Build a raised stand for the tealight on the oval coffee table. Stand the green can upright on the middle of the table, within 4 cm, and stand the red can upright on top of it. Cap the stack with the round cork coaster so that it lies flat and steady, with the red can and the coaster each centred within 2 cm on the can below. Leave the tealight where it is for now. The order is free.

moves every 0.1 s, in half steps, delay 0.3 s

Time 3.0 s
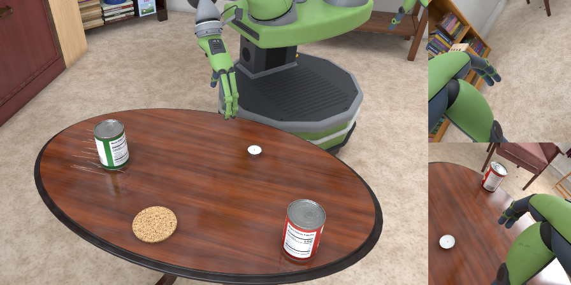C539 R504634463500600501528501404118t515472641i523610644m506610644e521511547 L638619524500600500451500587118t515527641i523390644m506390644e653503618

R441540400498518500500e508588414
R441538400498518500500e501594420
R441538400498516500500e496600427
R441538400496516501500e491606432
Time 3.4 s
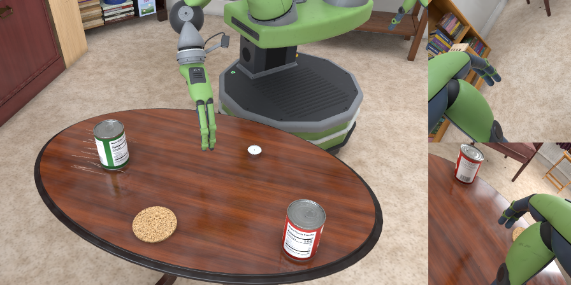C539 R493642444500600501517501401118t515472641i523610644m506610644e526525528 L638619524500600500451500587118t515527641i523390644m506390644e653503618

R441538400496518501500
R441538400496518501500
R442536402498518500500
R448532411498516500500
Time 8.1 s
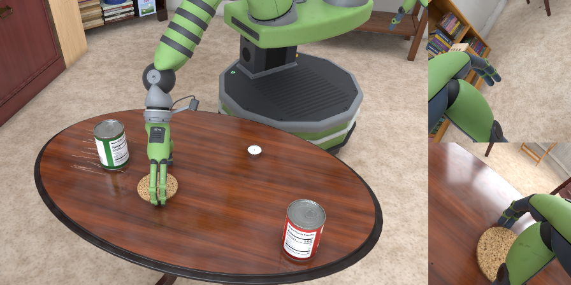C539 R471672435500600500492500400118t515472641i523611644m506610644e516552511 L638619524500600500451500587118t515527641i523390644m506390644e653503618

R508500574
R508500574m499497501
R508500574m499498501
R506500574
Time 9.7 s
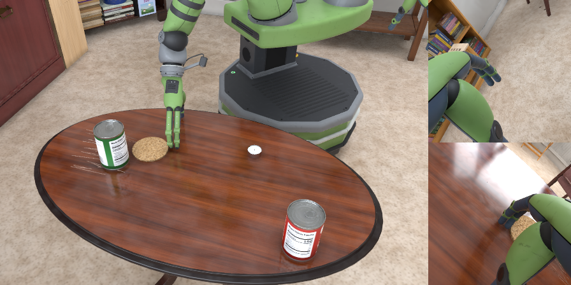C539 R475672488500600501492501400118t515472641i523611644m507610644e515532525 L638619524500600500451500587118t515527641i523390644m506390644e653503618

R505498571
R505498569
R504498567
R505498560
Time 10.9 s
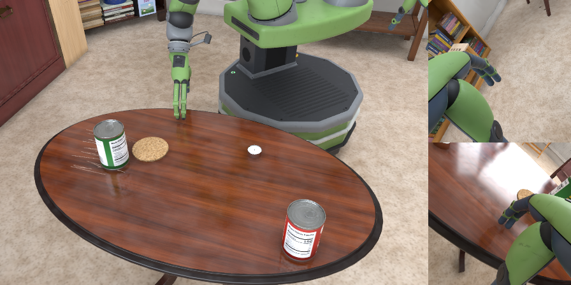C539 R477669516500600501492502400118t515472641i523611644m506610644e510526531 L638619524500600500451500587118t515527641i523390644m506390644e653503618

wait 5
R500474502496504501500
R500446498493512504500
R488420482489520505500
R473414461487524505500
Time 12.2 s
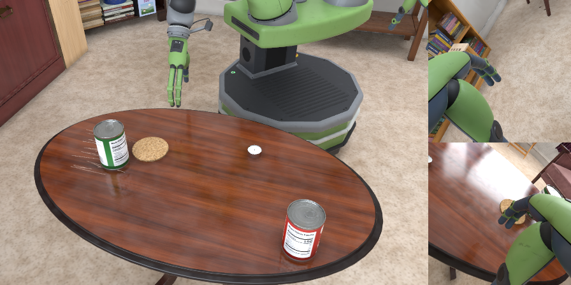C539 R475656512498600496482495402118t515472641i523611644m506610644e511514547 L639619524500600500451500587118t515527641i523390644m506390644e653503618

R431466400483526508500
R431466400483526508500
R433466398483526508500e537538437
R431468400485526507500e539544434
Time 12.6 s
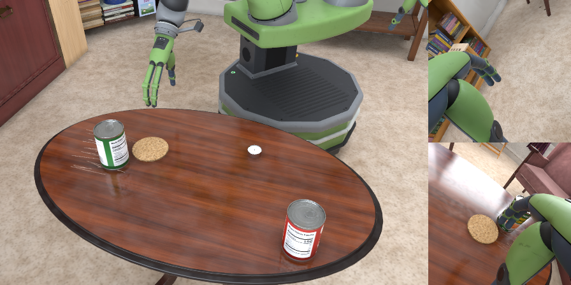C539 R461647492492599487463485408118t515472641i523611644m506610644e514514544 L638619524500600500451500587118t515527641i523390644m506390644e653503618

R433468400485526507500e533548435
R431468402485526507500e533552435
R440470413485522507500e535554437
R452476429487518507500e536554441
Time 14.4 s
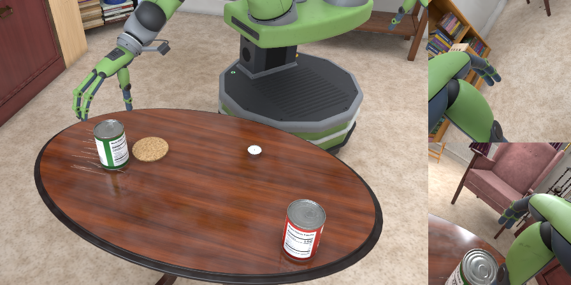C539 R436636456478594474439466428118t515472641i523611644m506610644e525530523 L638619524500600500451500587118t515527641i523390644m506390644e653503618

R499560494i500495500
R501566496t500508501i500495500m500495500e503560458
R502572498t500505500i500495500m500495500e501564459
R500570500t500504500i500495500m500495500e500564461
R500564502t500504501i500495500m500495500e501560465
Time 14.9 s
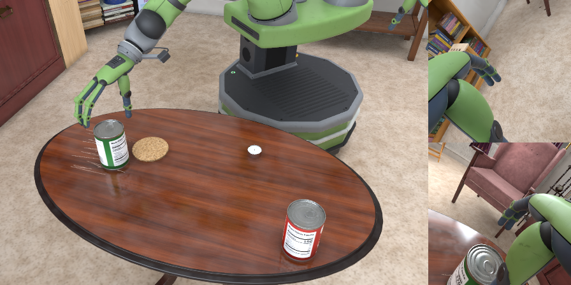C539 R436644455478594474439466428114t515477643i523606644m506606644e526538517 L638619524500600500451500587118t515527641i523390644m506390644e653503618

R500554502t500504502i500495500m501495500e500550473
R500532502t500503502i500495500m501495500
R500512502t500501500i500495500m500495500
Rt500500498i500495500m500495500
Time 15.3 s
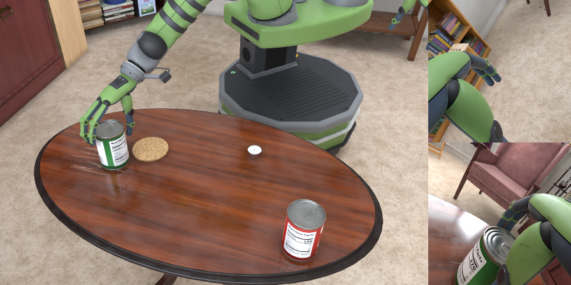C539 R436657455478594474439466428101t515484644i523599644m506599644e526549511 L638619524500600500451500587118t515527641i523390644m506390644e653503618

Rt499500501i500495500m500495500
Rt499504499i500495500m500495500
Rt500505499i500495500m500495500
Rt500503500i500495500m500495500
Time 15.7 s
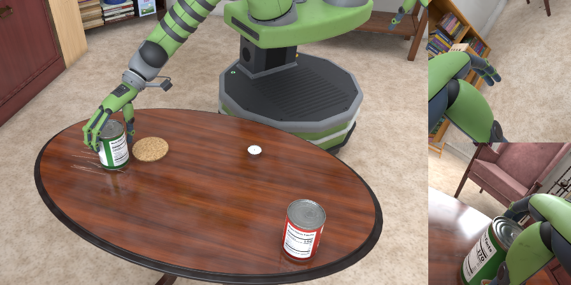C539 R436660455478594474439466428093t516486644i523594644m506594644e526551510 L638619524500600500451500587118t515527641i523390644m506390644e653503618

Rt500499501i500495500m500495500
Rt500506502m500498500
Rt500521504i499488499m500494499
Rt501536505i499479497m500490498
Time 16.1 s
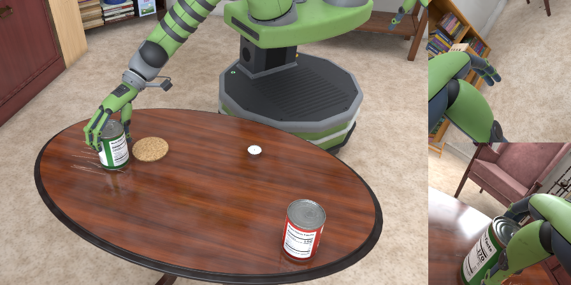C539 R436660455478594474439466428085t515488644i523587644m506588644e526551510 L638619524500600500451500587118t515527641i523390644m506390644e653503618

Rt501539505i498476496m500487497
Rt502538504i498474495m500485497
Rt502535503
hold
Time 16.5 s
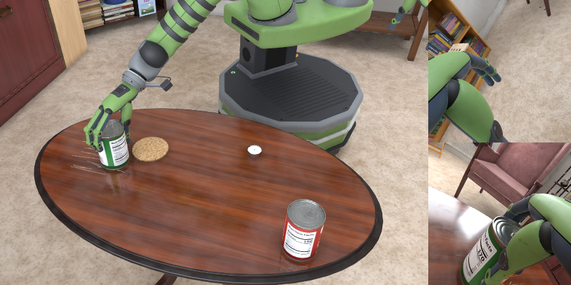C539 R436660455478594474439466428078t514493646i523585644m506587644e526551510 L638619524500600500451500587118t515527641i523390644m506390644e653503618

hold
hold
hold
R500496500
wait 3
R506472499498494500500
R518450498498490500500
R551446491498484500500
R591464486500482500500e543456519
R618484478500480500500e562472511
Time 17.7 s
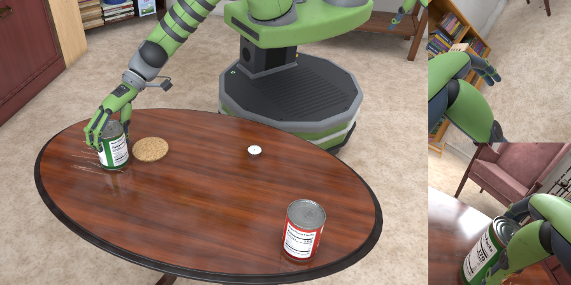C539 R436658454479594473441466427077t514495646i523585644m506587644e526548512 L638619524500600500451500587118t515527641i523390644m506390644e653503618

R624494477500480502500e570480509
R626500476500482502500t503534503e569488507
R626502476500482500500e583498504 L500498502
R628500476500482500500e593508502
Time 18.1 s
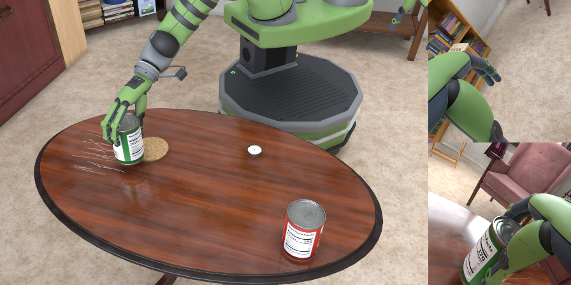C539 R453653451482594471449465421077t514495646i523585644m506587644e536541514 L639619524500600500450500587118t515527641i523390644m506390644e653503618

R624502477500480500500e589510505
R609500482500484500500e570504509
R589500485500486500500e559508509
R554498492e540508506
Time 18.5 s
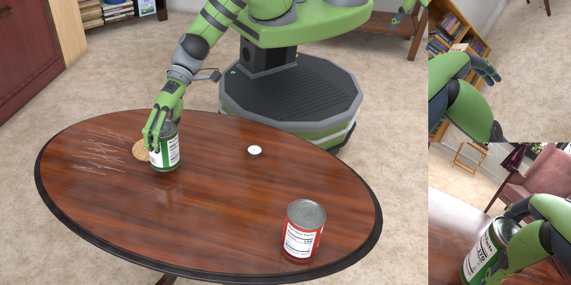C539 R476654446484594469459465415078t515494646i523586644m506587644e552541515 L639619524500600500451500587118t515527641i523390644m506390644e653503618

R524496497e521506502
Re504502499
hold
hold
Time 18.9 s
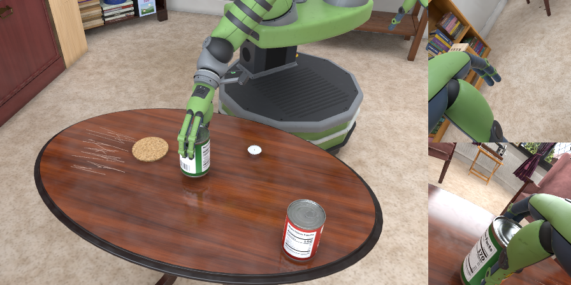C539 R491655443487594468466465413078t515493646i523586644m506587644e560542516 L639619524500600500451500587118t515527641i523390644m506390644e653503618

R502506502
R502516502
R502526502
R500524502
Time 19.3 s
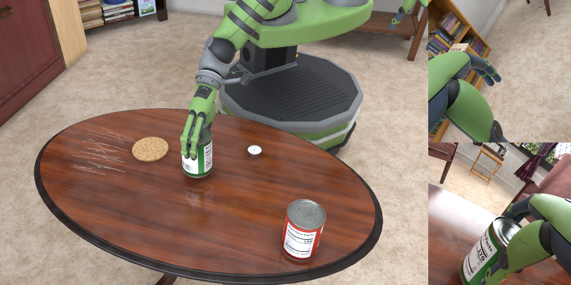C539 R491655443487594468466465413078t515493646i523586644m506587644e561543516 L639619524500600500451500587118t515527641i523390644m506390644e653503618

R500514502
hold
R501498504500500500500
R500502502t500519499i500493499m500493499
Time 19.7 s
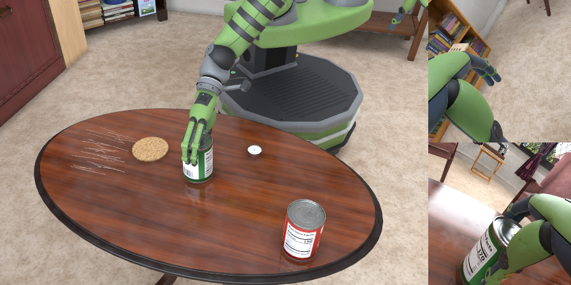C539 R491660443487594468466465413078t515493646i523586644m506587644e562547514 L639619524500600500451500587118t515527641i523390644m506390644e653503618

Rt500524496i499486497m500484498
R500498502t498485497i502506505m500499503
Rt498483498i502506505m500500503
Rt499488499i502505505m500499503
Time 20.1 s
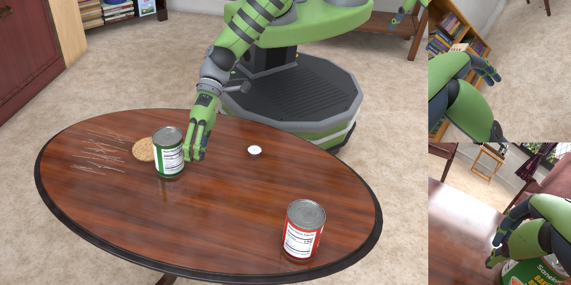C539 R491661443487594468466465413009t517537649i521556638m506567641e562548513 L638619524500600500451500587118t515527641i523390644m506390644e653503618

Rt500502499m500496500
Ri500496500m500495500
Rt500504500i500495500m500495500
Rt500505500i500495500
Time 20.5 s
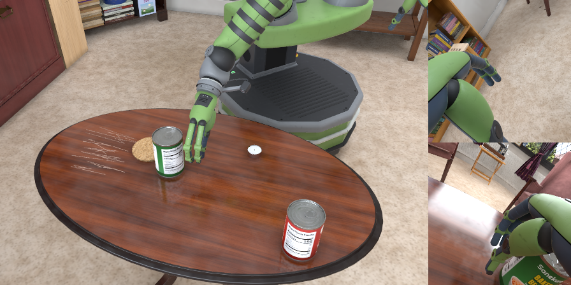C539 R491660443487594468466465413022t515525647i523560644m506563644e562548514 L639619524500600500451500587118t515527641i523390644m506390644e653503618

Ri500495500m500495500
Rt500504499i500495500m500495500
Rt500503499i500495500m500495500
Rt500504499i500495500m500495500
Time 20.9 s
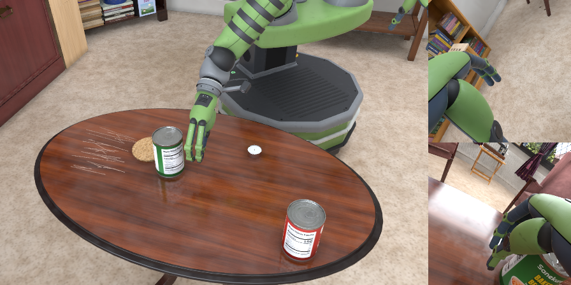C539 R491660443487594468466465413012t515529647i523554644m506558644e562548514 L639619524500600500451500587118t515527641i523390644m506390644e653503618

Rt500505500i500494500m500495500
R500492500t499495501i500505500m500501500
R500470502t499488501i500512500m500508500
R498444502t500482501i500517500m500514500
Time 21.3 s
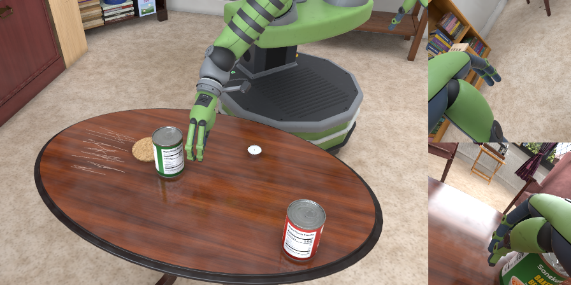C539 R491660443487594468466465413000t515535646i523548644m506552644e562548514 L639619524500600500451500587118t515527641i523390644m506390644e653503618

R493412504t500481500i500518500m500517500
R477398507500502500500t500481499i500518500m500517500e468414550
R448404515500508500500t500482498i500518500m500517500e453420547
R424426525500516500500t500482497i500517500m500517500e446440534
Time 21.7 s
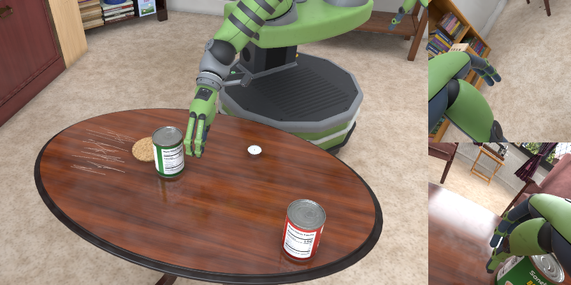C539 R491654443487594468466465413026t515521647i523561644m506562644e562544516 L639619524500600500451500587118t515527641i523390644m506390644e653503618

R414452527500518498500t500482497i500517500m500518500e451466519
R426470525500516498500t500484500i500517500m500518500e461482509
R454484516t500484500i500518500m500518500
Rt500482497i500518500m500517500
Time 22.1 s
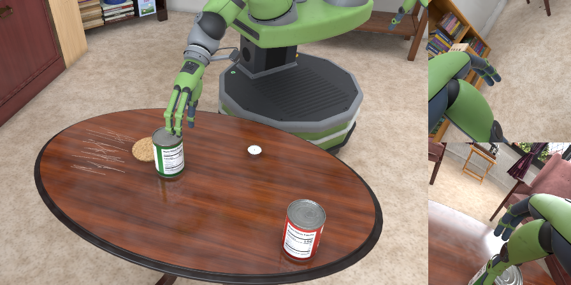C539 R479638447485594469459465415076t515496644i523587644m506587644e552529525 L638619524500600500451500587118t515527641i523390644m506390644e653503618

Rt500486496m500512500
Rt500491497i500506499
hold
hold
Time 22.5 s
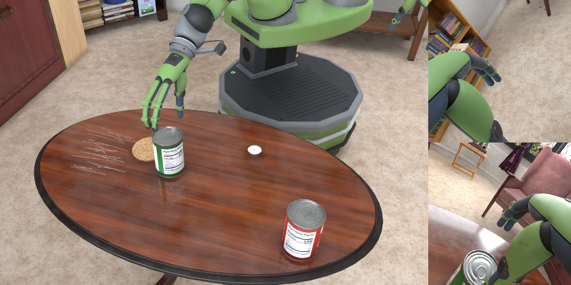C539 R473636449484594469456466417118t515476642i523609644m506608644e549528525 L639619524500600500451500587118t515527641i523390644m506390644e653503618

hold
hold
R500498502
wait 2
R500500502i500499500
R500518500t500504501i500494500m500495499
R500538500502500502500t500504502m500495500
R500556498t500506502i500494500m500495500
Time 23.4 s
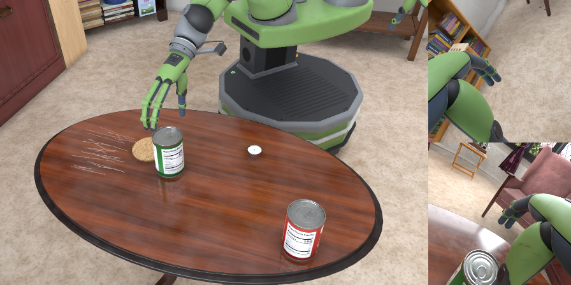C539 R473636449484594469456466417118t515472641i523610644m506610644e549528525 L639619524500600500451500587118t515527641i523390644m506390644e653503618

R498564500t500508501i500494500m500495500e511558457
R498570500i500494500m500495500e507562457
R500572502i500494500m500495500e506564460
R500564502t500503501i500494500m500495500e507560466
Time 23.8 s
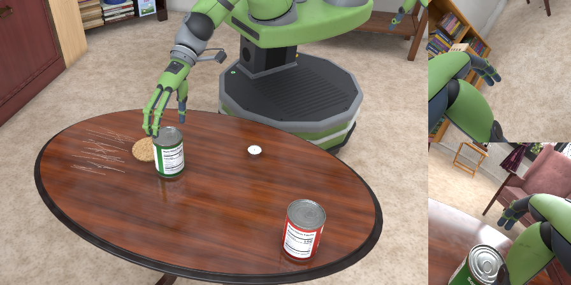C539 R473642448484594470456466417113t515476642i523604644m506605644e551533521 L639619524500600500451500587118t515527641i523390644m506390644e653503618

R500552502t500503501i500494500m500495500e506550472
R500530502t500504500i500494500m500495500e504532483
R502512502t500501501i500494500m500495500e502516491
R500500502t500501499i500494500m500495500e502504498
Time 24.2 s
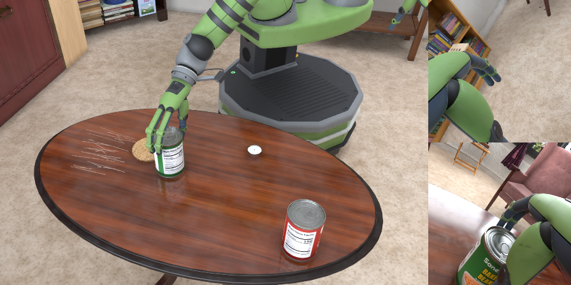C539 R473657448484594471456466417098t515484643i523595643m506598644e552547512 L639619524500600500451500587118t515527641i523390644m506390644e653503618

Rt500504499i500495500m500495500e502500500
Ri500499500m500495500
Rt500507499m500495500
Rt500501500m500495500
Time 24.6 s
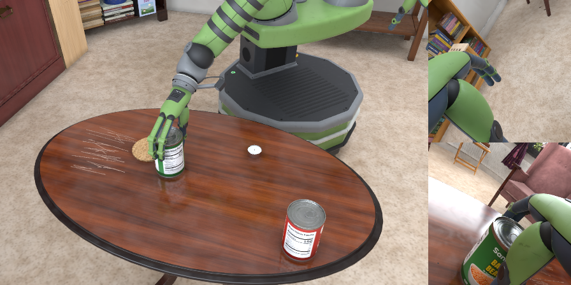C539 R473660448484594470456466417091t515484645i523588643m506592644e552549511 L639619524500600500451500587118t515527641i523390644m506390644e653503618

Rt500513504i499489499m500495499
Rt500528506i498479498m500490498
Rt501542507i498472496m500486497
hold
Rt501537505
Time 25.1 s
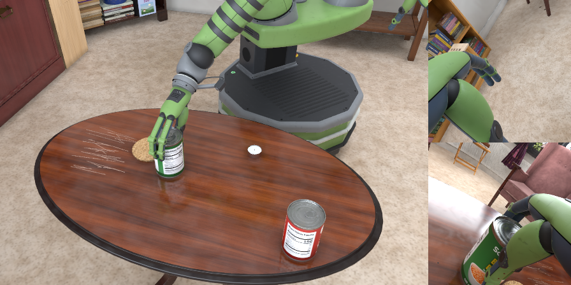C539 R473660448484594470456466417085t515489643i523588643m506589644e552549511 L639619524500600500451500587118t515527641i523390644m506390644e653503618

Ri497472495m500485497
hold
hold
hold
hold
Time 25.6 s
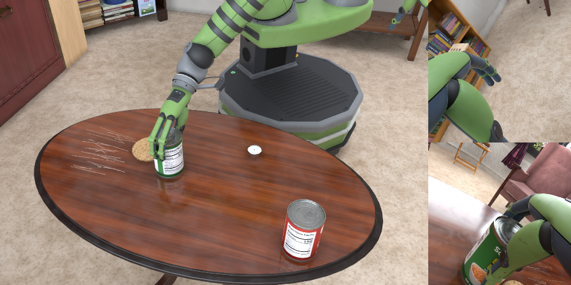C539 R473660448484594471456466417078t514495646i524588643m506589644e552549511 L639619524500600500451500587118t515527641i523390644m506390644e653503618

R498494500t503533503
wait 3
R504472501498498500500
R514452499498494500500
R547452492498490500500e516456527
R580470482498486498500
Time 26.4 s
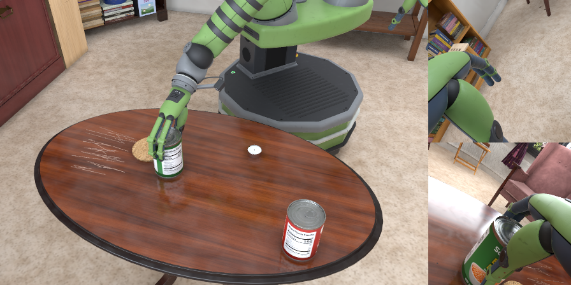C539 R473660448484594471456466417079t515494645i524588643m506589644e552548511 L638619524500600500451500587118t515527641i523390644m506390644e653503618

R592490480498486498500t502533504
R580498482498490500500
R549502491500494500500
R521498495
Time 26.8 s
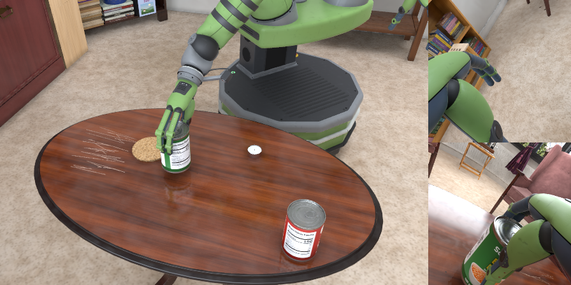C539 R482654446486594468462465414079t515494645i524588643m506589644e557542516 L639619524500600500450500587118t515527641i523390644m506390644e653503618

hold
R502494502
hold
R502496502
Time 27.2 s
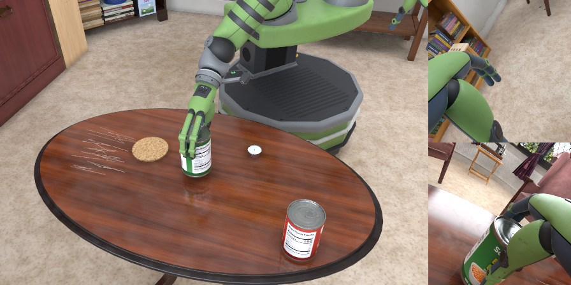C539 R491654444487594468465465413079t515495646i524588643m506589644e561543516 L639619524500600500451500587118t515527641i523390644m506390644e653503618

R500506502
R500518502t502531504m500485498
R500526502
R500524502e515538484
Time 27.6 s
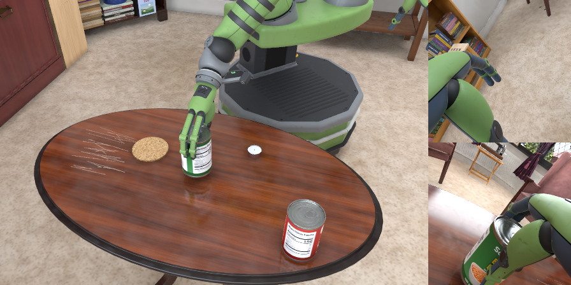C539 R491655444487594468465465413079t515495646i524588643m506589644e561543516 L639619524500600500451500587118t515527641i523390644m506390644e653503618

R501514504e516528490
Re509514496
R501498504
hold
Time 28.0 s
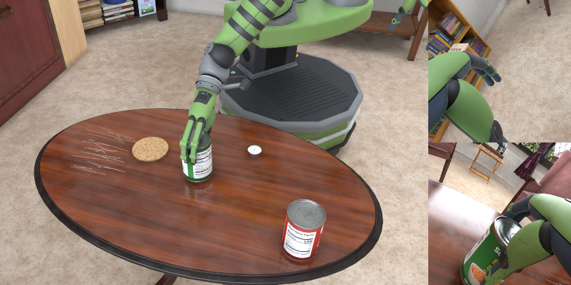C539 R491660444488594468465466413077t515495647i523587644m506588644e564549513 L639619524500600500451500587118t515527641i523390644m506390644e653503618

hold
R500500502t501515502i499486499m500493499
R500498502t500499500i500499500m500499500
Ri500501500m500501500
Rt500499499i500501500m500501500
Rt500499499i500502500m500502500
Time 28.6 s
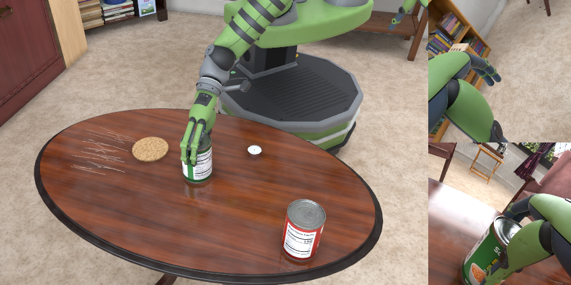C539 R491660444487594468465465413078t515495646i524587644m506588644e564549513 L639619524500600500451500587118t515527641i523390644m506390644e653503618

Rt500498499i499502500m500503500
Rt500489499i499512500m500512500
Rt501484497i499520499m500517499
Rt501482495i499521499m500517499
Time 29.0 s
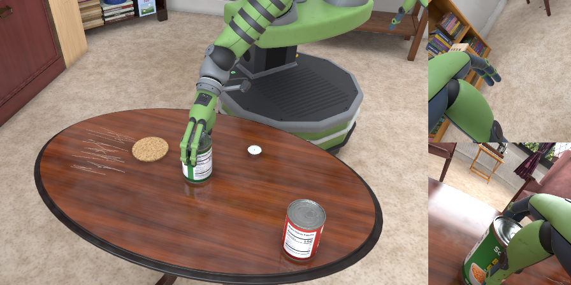C539 R491660444487594468465466413086t515490645i524591644m506591644e564549513 L639619524500600500451500587118t515527641i523390644m506390644e653503618

Rt500489496i500510499m500509499
Ri500501501
R500494500t500499500i500498501
R500476502500498500500
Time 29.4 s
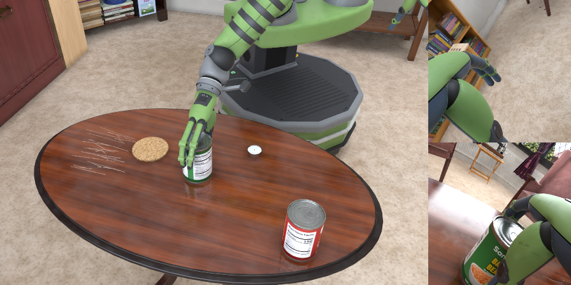C539 R491660444487594468465465413118t515473641i523613643m506610644e564549513 L639619524500600500451500587118t515527641i523390644m506390644e653503618

R500452502500496500500
R500420502500492500500e479430535
R502398500500490500500e470410552
R513388487500488500500e468406560
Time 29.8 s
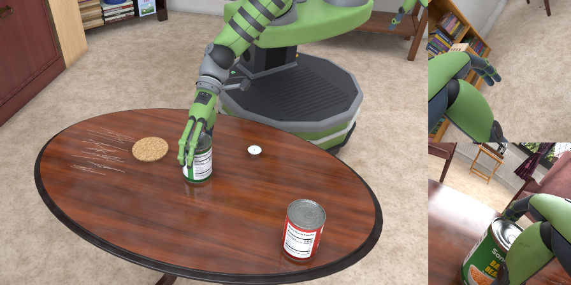C539 R491657444488594468466466413118t515472641i523611644m506610644e563546515 L639619524500600500451500587118t515527641i523390644m506390644e653503618

R529394473500486500500e473416561
R551420452500486500500e487444544
R567448434500486500500e503476522
R581478423500488500500e516504500
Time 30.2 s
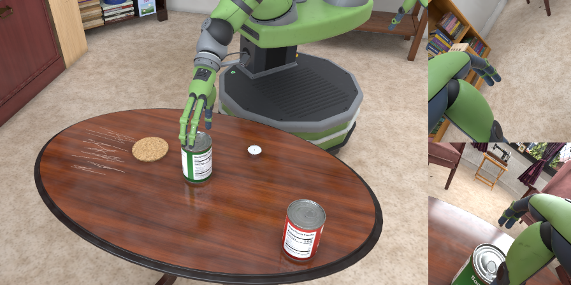C539 R493641442490594467471466411118t515472641i523611644m506610644e559534522 L639619524500600500451500587118t515527641i523390644m506390644e653503618

R586494418498488500500e522520489
R588502417498488500500e522528481
R586504418498488500500e520532477
R586506418500488500500e515534476
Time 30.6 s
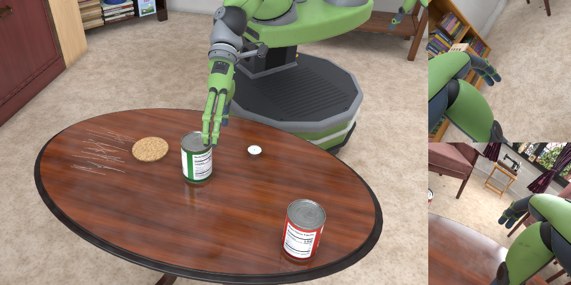C539 R507632428493594467480466408118t515472641i523611644m506610644e560528527 L639619524500600500451500587118t515527641i523390644m506390644e653503618

R586506418500490500500e511536475
R586506418500490500500e504538472
R586504418498488500500e498538472
R584504418498488500500e491540469
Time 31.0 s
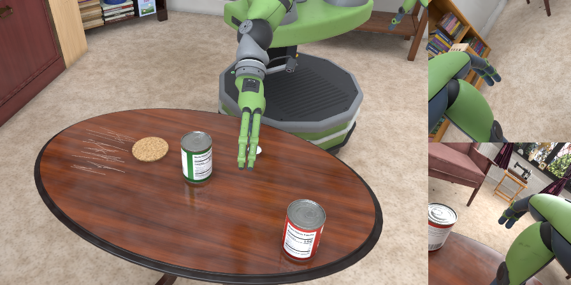C539 R523634412495594466486466407118t515472641i523611644m506610644e562534523 L639619524500600500451500587118t515527641i523390644m506390644e653503618

R583504420498488500500e483542467
R575502430498490500500
R561502442498492498500
R539498465
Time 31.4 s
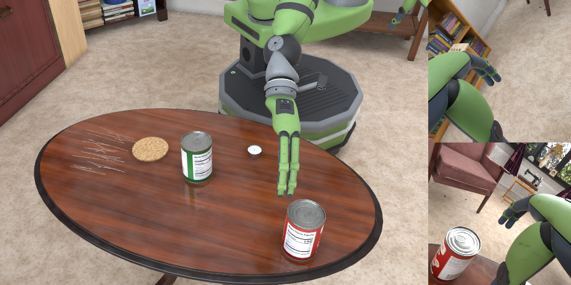C539 R537635398497594466493466406118t515472641i523611644m506610644e561539519 L639619524500600500451500587118t515527641i523390644m506390644e653503618

R517496484
hold
hold
hold
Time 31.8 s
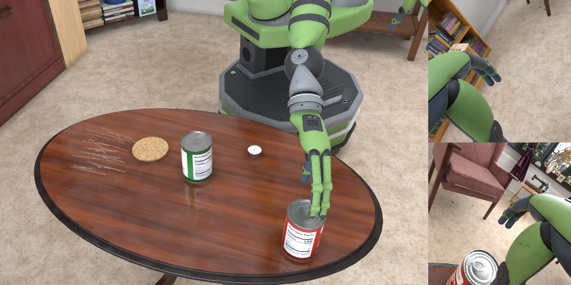C539 R548636388499594466496465406118t515472641i523611644m506610644e557545514 L639619524500600500451500587118t515527641i523390644m506390644e653503618

hold
hold
R501498504
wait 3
R498518500500500502500t500505502i500497500m500497500
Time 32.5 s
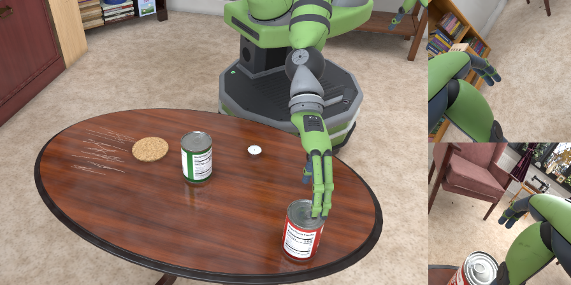C539 R548636388499594465497465406118t515472641i523611644m506610644e558546514 L639619524500600500451500587118t515527641i523390644m506390644e653503618

R496538499t500508502i500495500m500495500
R496560499m500495500
R496564499500500500500t500506500i500496500m500495500
R498570500t500505500i500495500m500495500e520556479
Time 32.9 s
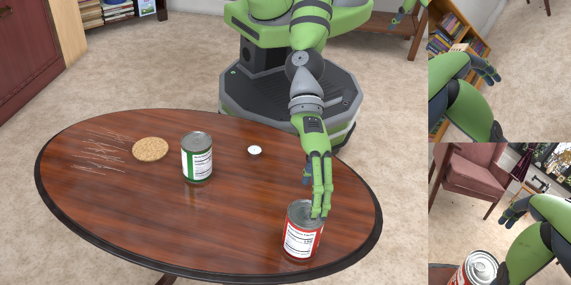C539 R548638388498594466497466406118t515475642i523609644m506609643e558546514 L639619524500600500451500587118t515527641i523390644m506390644e653503618

R498568500t500505502m500495500e518556482
R500564502500500500500t499504502i500495500m500495500e519554484
R500552502t500504500i500495500m500495500
R500532502t500501501i500495500m500495500
